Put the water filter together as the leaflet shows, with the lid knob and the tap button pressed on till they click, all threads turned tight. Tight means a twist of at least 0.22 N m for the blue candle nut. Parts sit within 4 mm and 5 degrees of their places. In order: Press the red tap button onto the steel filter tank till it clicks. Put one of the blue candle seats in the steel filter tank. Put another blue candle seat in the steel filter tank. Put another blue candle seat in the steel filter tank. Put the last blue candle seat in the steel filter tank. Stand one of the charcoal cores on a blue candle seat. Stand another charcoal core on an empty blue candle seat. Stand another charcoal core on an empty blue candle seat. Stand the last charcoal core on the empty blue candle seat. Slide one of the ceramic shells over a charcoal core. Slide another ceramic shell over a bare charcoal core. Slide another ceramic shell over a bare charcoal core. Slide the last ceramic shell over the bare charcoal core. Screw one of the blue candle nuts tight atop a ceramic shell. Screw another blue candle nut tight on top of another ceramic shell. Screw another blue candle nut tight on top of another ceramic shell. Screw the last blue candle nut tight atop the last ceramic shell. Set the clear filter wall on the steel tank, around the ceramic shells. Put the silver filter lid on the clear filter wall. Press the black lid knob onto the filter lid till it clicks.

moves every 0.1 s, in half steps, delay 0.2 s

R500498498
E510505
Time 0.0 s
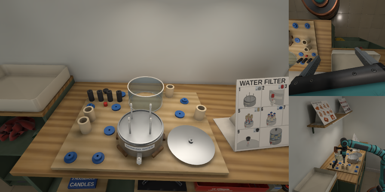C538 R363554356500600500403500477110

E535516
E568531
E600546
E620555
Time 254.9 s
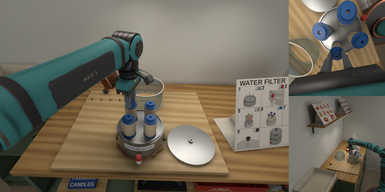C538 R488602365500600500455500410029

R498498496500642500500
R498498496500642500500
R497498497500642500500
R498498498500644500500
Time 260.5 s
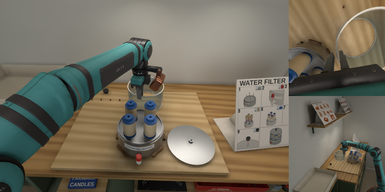C538 R497617395500600500529500596017

R499500498
R499498498500500500483
hold
hold
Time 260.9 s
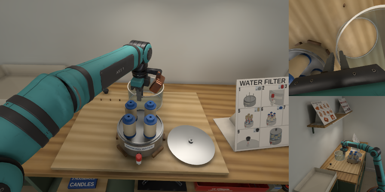C538 R497618395500600500529500596015

hold
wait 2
R499472496
R498444494
R497408482
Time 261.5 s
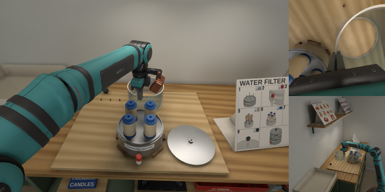C538 R497618395500600500529500596003

R495382470
R495366457
R494360452
R494360445
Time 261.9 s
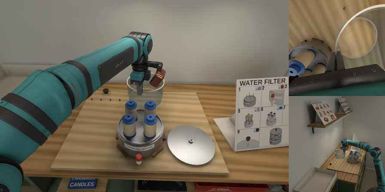C538 R496605392500600499529501596003

R493360442
R493362437
R492370431
R490396413
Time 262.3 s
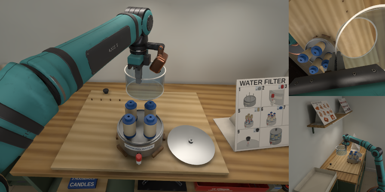C538 R496583384500600499529501596003

R487426389
R485456369
R484476358
R485490354
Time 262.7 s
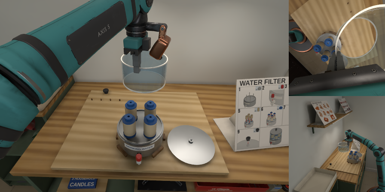C538 R494568370499600499529501596003

R485496354
R485504354
R485518362
R488554397
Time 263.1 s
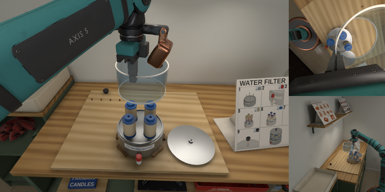C538 R492567348499600499529501596003

R492592440
R496618472
R497624490
R498604494
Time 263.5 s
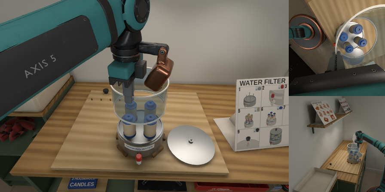C538 R491576333499600499529501596003

R498578494
R499546496
hold
hold
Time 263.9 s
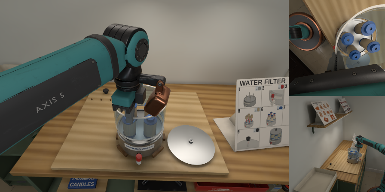C538 R491593332499600499529501596003

hold
hold
R498502501
R499506502504500499500
R499510502
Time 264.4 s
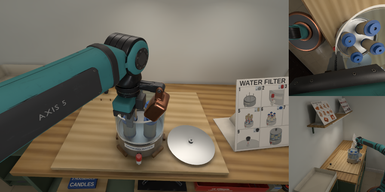C538 R491595332500600499529501596003

R498510501
R499510498
R499508498
hold
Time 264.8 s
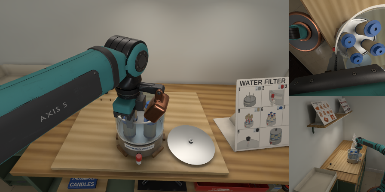C538 R491597333500600500529500596003

hold
hold
hold
R498498499500500500515
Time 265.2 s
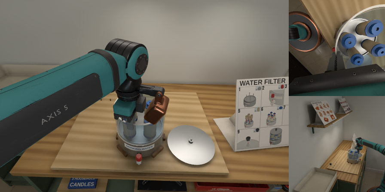C538 R491598333500600500529500596003

hold
hold
hold
R499482498
R501452498
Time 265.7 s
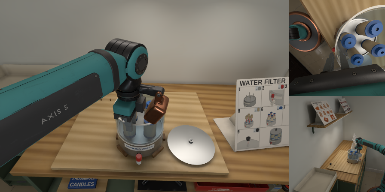C538 R491598333500600500529500596018

R521434502
R557434510
R596452519500500500505
R625472527
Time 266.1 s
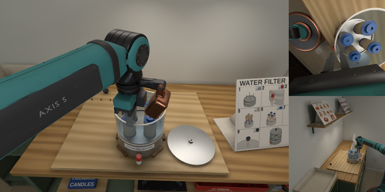C538 R493591334500600500529500596018

R638490529500500500504
R643500530
R636520528500500500503
R625550525
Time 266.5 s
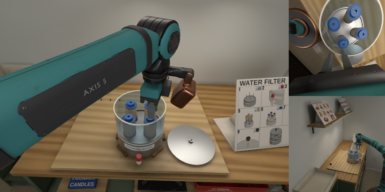C538 R514588338499600500529500596027

R611578523
R600598520
R596606519
R591610518
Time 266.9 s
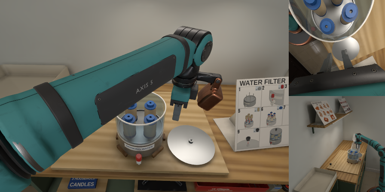C538 R533598343499600500529500596030

R584614516
R571616514
R551606510
R530588503
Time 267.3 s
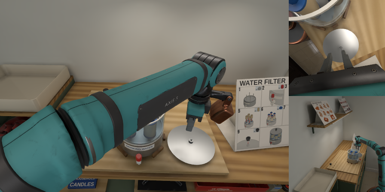C538 R546616346499600500529501596030

R513562500
R504534499
hold
hold
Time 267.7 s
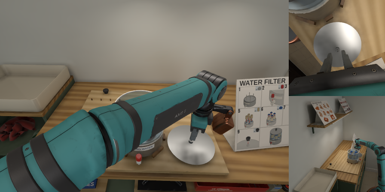C538 R550628346499600500529500596030

hold
hold
R499512498
R499528498
R499540498
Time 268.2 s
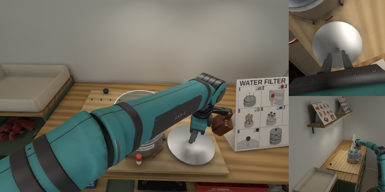C538 R550629347499600500529500596030

R499540498
R498532499
R498522499
R498514499
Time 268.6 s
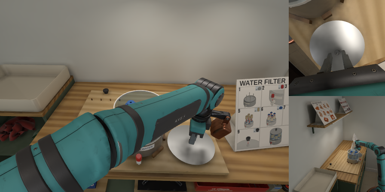C538 R550635347499600500529500596030

hold
R499500498
R499498498500500500478
hold
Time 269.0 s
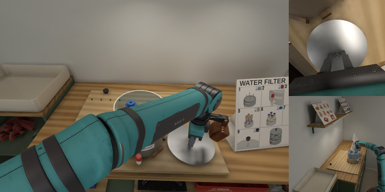C538 R550637347499600500529500596030

hold
hold
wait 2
R499472498
R499444498
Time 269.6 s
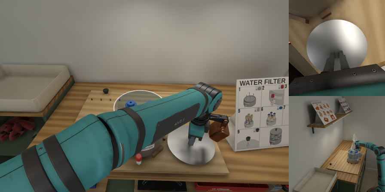C538 R550637347499600500529500596017

R499406498
R497378497
R497360497
R498352499
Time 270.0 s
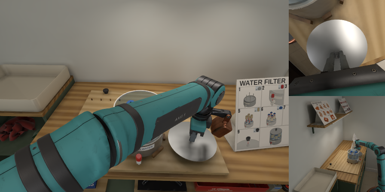C538 R550626347499600500529500596017

R499350498
R499348498
R497348497
R491354498
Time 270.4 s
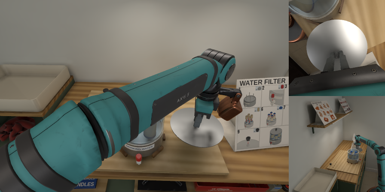C538 R551604347499600500529500596017

R461380501
R425412508
R390446515
R369470517
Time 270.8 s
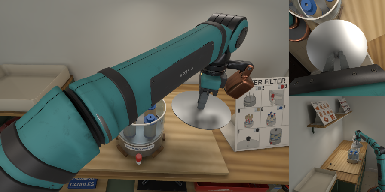C538 R546584348499600500529500596017

R359486518
R355494519
R353496519
R353498519
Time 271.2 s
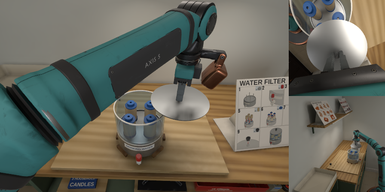C538 R525581351500600500529501596017

R362506519
R376518517
R411532510
R449540505
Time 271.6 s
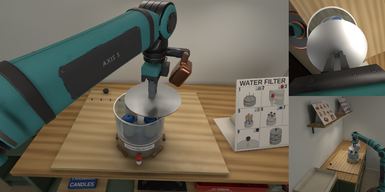C538 R504582354500600500529500596017

R477532501
R491518498
hold
hold
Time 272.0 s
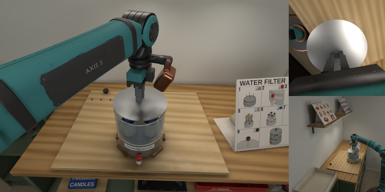C538 R498588355499600500529500596017

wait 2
R499502498
R499510498
R499514498
R498514499
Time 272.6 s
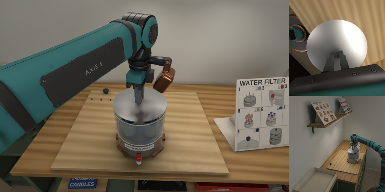C538 R497589355499600500529500596017

R497510497
R497508497
hold
hold
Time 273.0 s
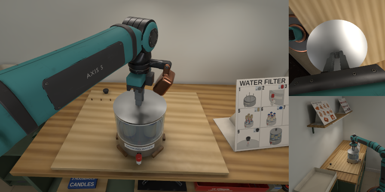C538 R497591355499600500529500596017

R499498498
hold
hold
R499500498500500500515
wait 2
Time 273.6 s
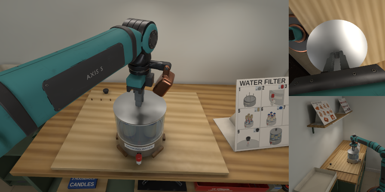C538 R497592355499600500529500596017

hold
R497482497
R497452497
R497416497
R498386499
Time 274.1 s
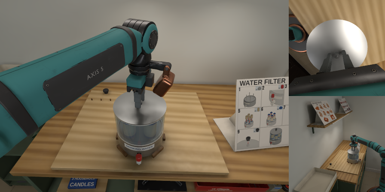C538 R497591355499600500529500596032

R488384516500498500500
R468404545500496500500
R446436577500492500500
R430466600500490500500
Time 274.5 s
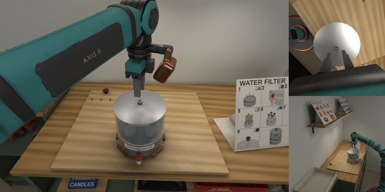C538 R497575356499600500529500596032

R422490614500490500504
R420508617500490500500
R418518618502490500503
R419526616502490500500
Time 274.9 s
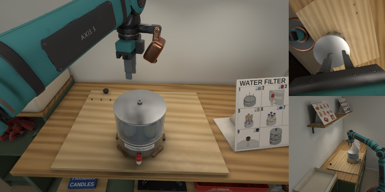C538 R487570372500600499524501597036

R421538612502490502503
R425554608500490502500
R428570602500490502500
R433580598500490500500
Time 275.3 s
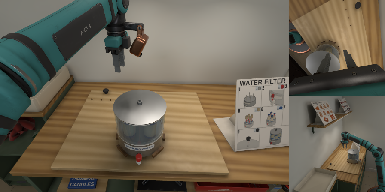C538 R475575390500600500519500598042

R435584594502490500504
R436586595502492500500
R434586594502492502500
R435588593500492502500
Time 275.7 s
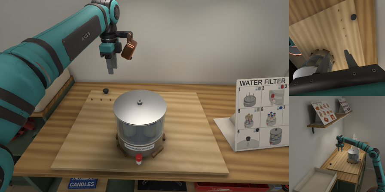C538 R464587406500600499513501599046

R435588594500490500500
R436588593500490500500
R434588593502492500500
R437590591502492500500
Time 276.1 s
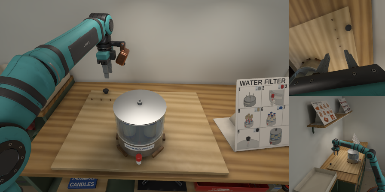C538 R454601421500600499509501600046

R445596580502494500500
R459606558
R476602533500496500500
R487586513
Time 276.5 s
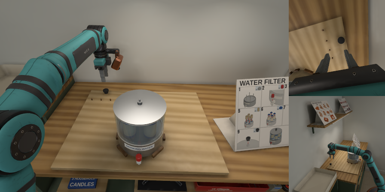C538 R446614434500600500505500600046

R494560502
R498534498
hold
hold
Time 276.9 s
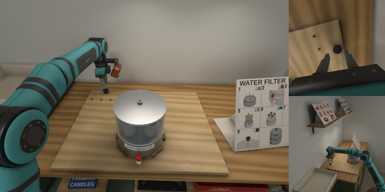C538 R443630438500600499503501600046

hold
hold
R498512500
R498528500
